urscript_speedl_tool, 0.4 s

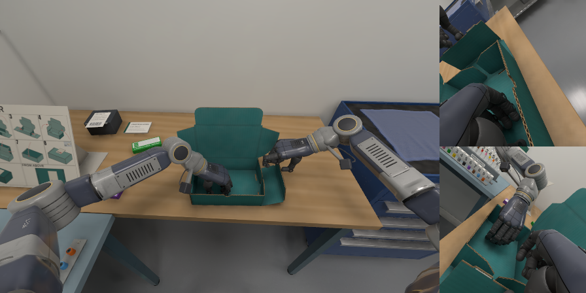R 182 484 383, -32 95 1, -95 -32 1, 27, tips 15 19 106, 16 78 108, 6 44 75, -10 40 66, -21 39 60. L -8 569 348, -1 100 0, -100 -1 -6, 24, tips 15 -27 124, 21 -68 125, 4 -65 125, -12 -66 122, -28 -69 109. Base. Camera 587, 0 70 71, 100 0 0

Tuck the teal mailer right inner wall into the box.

speedl(in_tool([0.001, 0.170, 0.038, 0.08, 0.00, 0.00]), a=5) # right
rq_move(179) # right
set_thumb([0.001, -0.006, 0.001]) # right
set_index([0.000, 0.000, 0.000]) # right
set_middle([0.000, 0.000, 0.000]) # right
set_ring([0.000, 0.000, 0.000]) # right
set_little([0.000, 0.000, 0.000]) # right
speedl(in_tool([0.000, 0.000, 0.000, 0.00, 0.00, 0.00]), a=5) # left
rq_move(188) # left
set_thumb([0.000, 0.000, 0.000]) # left
set_index([-0.002, 0.005, 0.002]) # left
set_middle([0.000, 0.000, 0.000]) # left
set_ring([0.000, 0.000, 0.000]) # left
set_little([0.000, 0.000, 0.000]) # left
set_base([0.000, 0.000, 0.000])
